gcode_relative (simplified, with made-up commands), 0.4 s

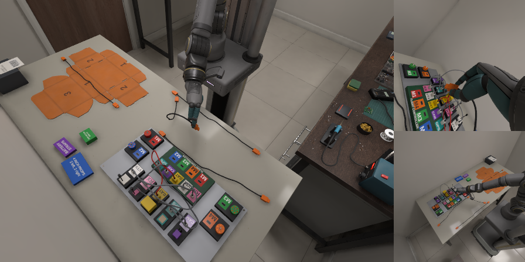R 467 276 219, 32 25 -91, 74 54 41, 5, tips 15 27 104, 13 52 105, 6 38 53. Base. Camera 748 511 696, -45 -36 -82, -67 74 5

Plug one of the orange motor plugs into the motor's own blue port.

G91 G1 X38.8 Y-64.5 Z-2.4 A-15.8 B-12.0 C14.9 S0.0
M100 (thumb) 0.0 1.1 0.0
M100 (index) 0.0 -1.0 -0.2
